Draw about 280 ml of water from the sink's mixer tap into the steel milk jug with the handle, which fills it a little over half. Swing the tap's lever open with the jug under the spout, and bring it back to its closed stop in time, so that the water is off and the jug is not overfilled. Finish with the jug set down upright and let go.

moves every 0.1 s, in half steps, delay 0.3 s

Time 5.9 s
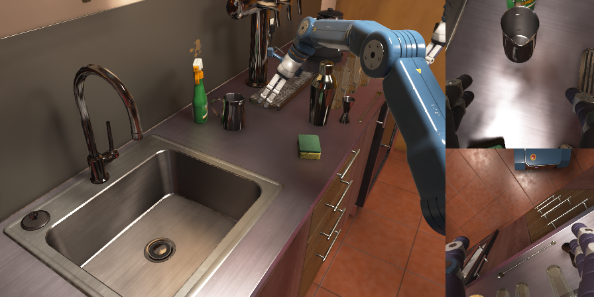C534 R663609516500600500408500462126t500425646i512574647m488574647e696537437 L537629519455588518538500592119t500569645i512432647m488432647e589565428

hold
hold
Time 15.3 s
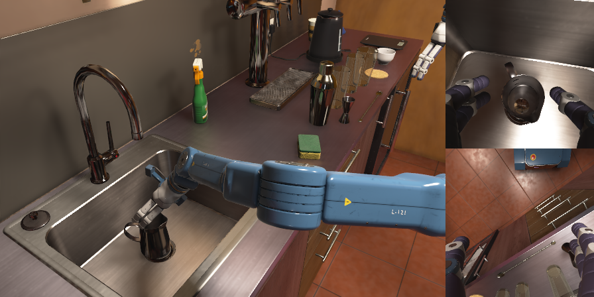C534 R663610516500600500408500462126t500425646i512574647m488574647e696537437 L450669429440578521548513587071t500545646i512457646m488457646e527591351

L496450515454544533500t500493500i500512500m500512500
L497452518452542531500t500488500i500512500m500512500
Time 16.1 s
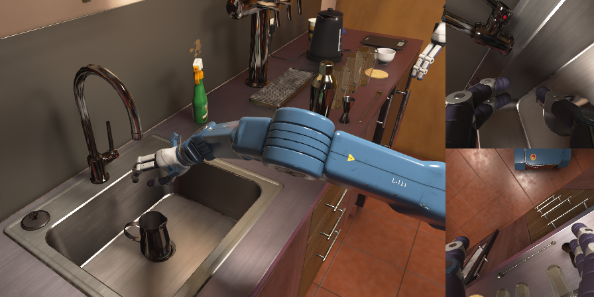C534 R663610516500600500408500462126t500425646i512574647m488574647e696537437 L446650442420558519560578516024t500526646i512484647m488484647e531577365

L491458527450538532500t500492496i500510497m500510497
L489458524450536532500t500497499i500502499m500502499
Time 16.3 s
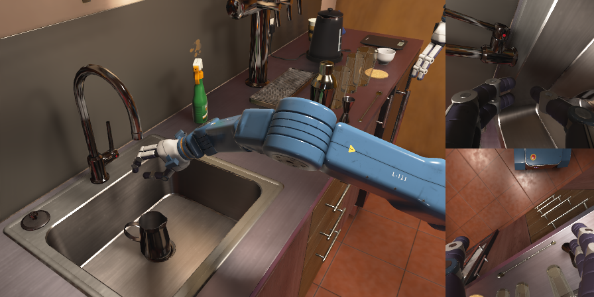C534 R663610516500600500408500462126t500425646i512574647m488574647e696537437 L445645445417552521551585492014t500518646i512487647m488487647e532575368

L485460519448534531500t500490497i500505498m500505498
L483458518445534533500t500486494i500508496m500508496
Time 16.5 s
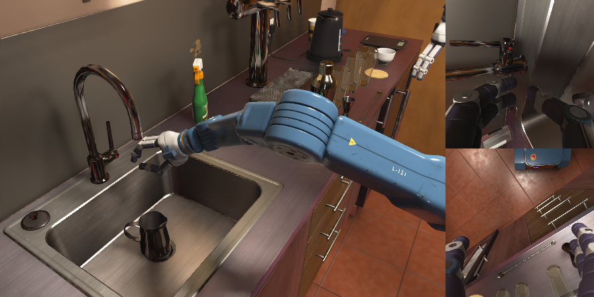C534 R663609516500600500408500462126t500425646i512574647m488574647e696537437 L444642449415547523542587474010t500517645i512489646m488489646e533575370

L481460516447532533500t500503501i500498501m500498501
L478458511447530533500t500500501i500501501m500501501
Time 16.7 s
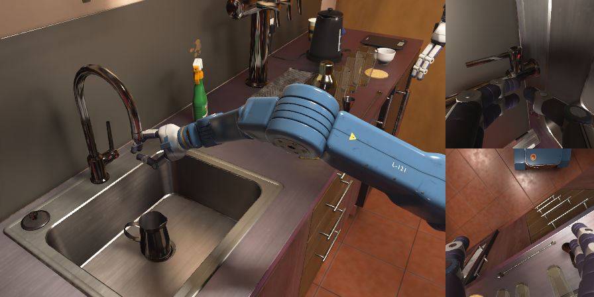C534 R663610516500600500408500462126t500425646i512574647m488574647e696537437 L442637453412540527523583449002t500512643i512493645m488493645e534573374

L477460508445528533500t500506504i500493503m500493503
L478458506445528535500t500501501i500499501m500499501
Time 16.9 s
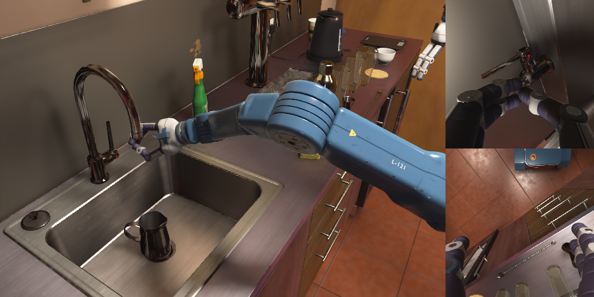C534 R663610516500600500408500462126t500425646i512574647m488574647e696537437 L440633455412536529510575435000t500505641i512496643m488496643e534573374

L478460506444526537500t500503502i500495501m500495501
L479460502444524537500i500497501m500497501
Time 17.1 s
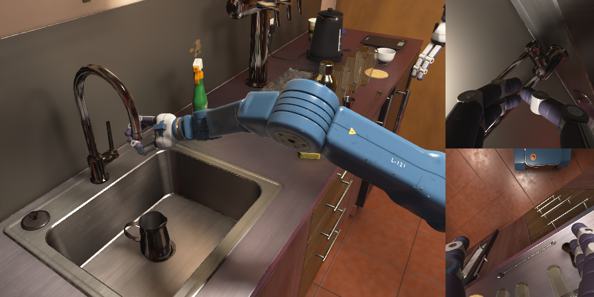C534 R663610516500600500408500462126t500425646i512574647m488574647e696537437 L438629458411532532494562422000t500509643i512494645m488494645e534573376

L482464504445522535500
L485468502450518532500
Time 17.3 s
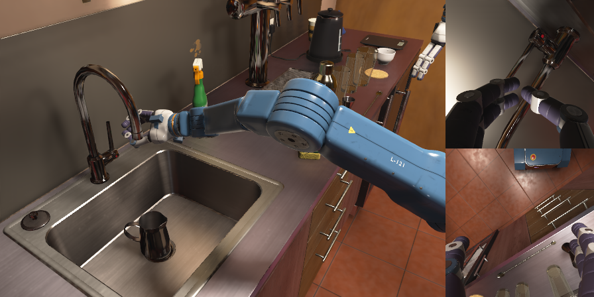C534 R663610516500600500408500462126t500425646i512574647m488574647e696537437 L435624460411526536475538411002t500511644i512492646m488492646e534573377

L488474499460514526500
L493480496474508518500
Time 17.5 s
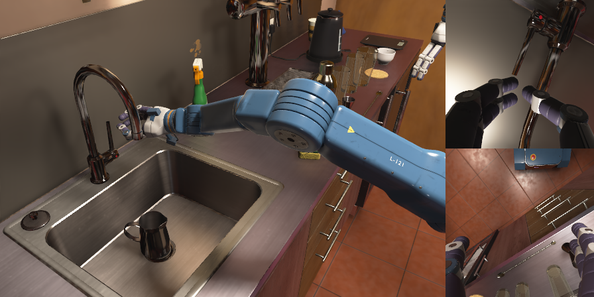C534 R663610516500600500408500462126t500425646i512574647m488574647e696537437 L433621461411523539466521408005t500512645i512490646m488490646e534574377

L498488493487504511500
hold
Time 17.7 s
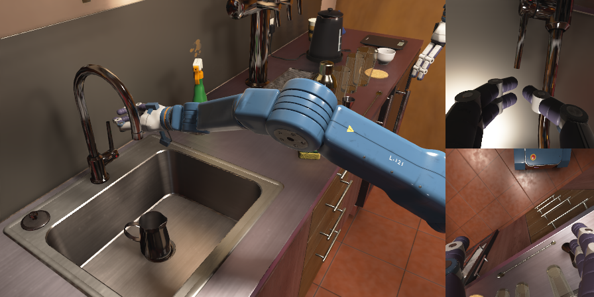C534 R663610516500600500408500462126t500425646i512574647m488574647e696537437 L431618463411520541459500409006t500512645i512489647m488489647e534574378

hold
L488500492t500495500i500505500m500505500
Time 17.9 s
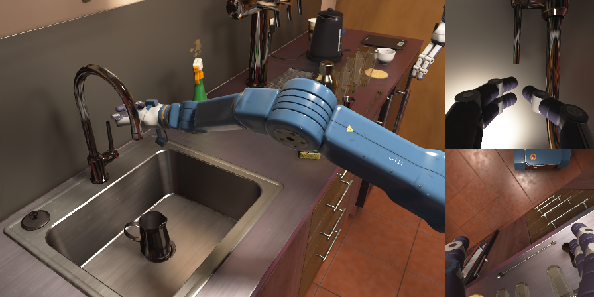C534 R663610516500600500408500462126t500425646i512574647m488574647e696537437 L431617463411518542456491411006t500512645i512489647m488489647e534574379

L473500499
L461502508498498499500i500505500m500505500
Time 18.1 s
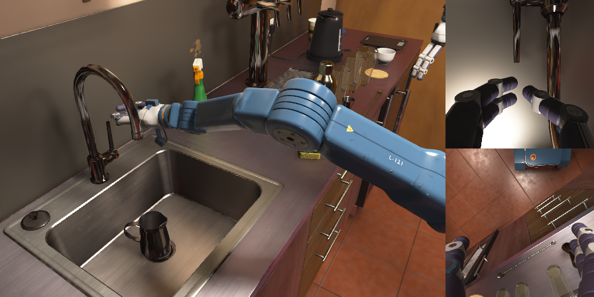C534 R663610516500600500408500462126t500425646i512574647m488574647e696537437 L431617463411517542456489411006t500512645i512489647m488489647e534574379

L456504511t500499500i500501500m500501500
L466504510t500494498i500505498m500505498
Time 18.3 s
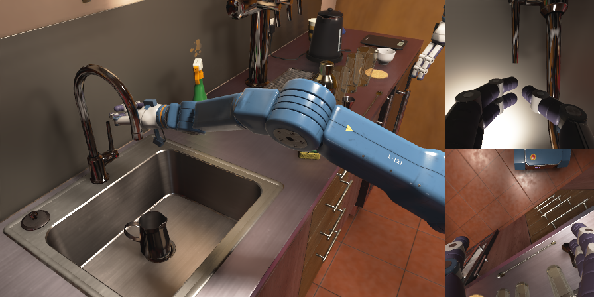C534 R663609516500600500408500462126t500425646i512574647m488574647e696537437 L428617464411517542456490411000t500509645i512492647m488492647e534576382

L480504505499498498500t500486493i500511495m500511495
L490510497t500480489i500516492m500516492
